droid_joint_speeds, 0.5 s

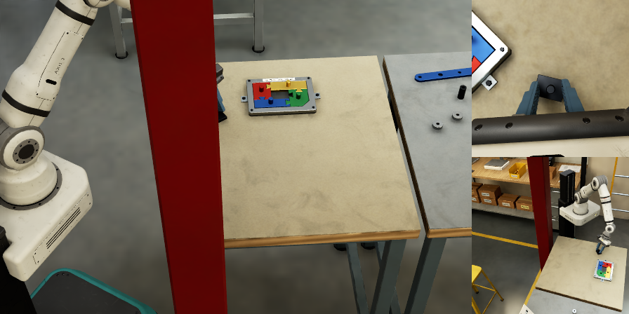R joints 18 38 110 -45 35 118, 529 -242 27, -4 -41 -91, -99 12 -1, 34. Torso joints 526. Base. Camera -724 -1061 1517, 57 35 -75, 50 -86 -2

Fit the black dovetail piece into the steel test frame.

[0.00, 0.00, 0.00, 0.00, 0.00, 0.00, 1.00, 0.000, 0.000, 0.000, 0.000]
